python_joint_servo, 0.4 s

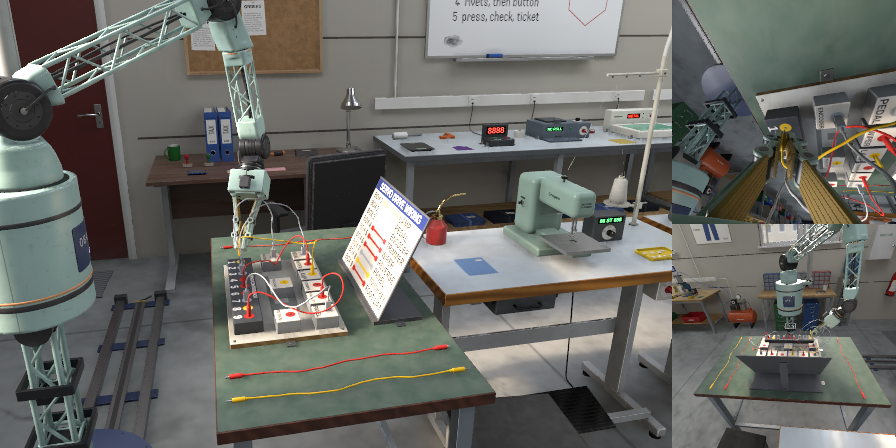R joints -35 63 107 151 -46 -7, 550 219 904, -21 -57 -79, 94 -35 0, 9. Torso joints 346. Base. Camera 489 -1459 1556, 20 92 -34, 98 -21 0
arm.servo_j([-0.611, 1.102, 1.876, 2.630, -0.798, -0.127])
arm.gripper.move(0.009)
torso.move(0.346)
base.move(0.000, 0.000, 0.000)

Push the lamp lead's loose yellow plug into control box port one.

arm.servo_j([-0.611, 1.116, 1.864, 2.627, -0.805, -0.124])
arm.gripper.move(0.000)
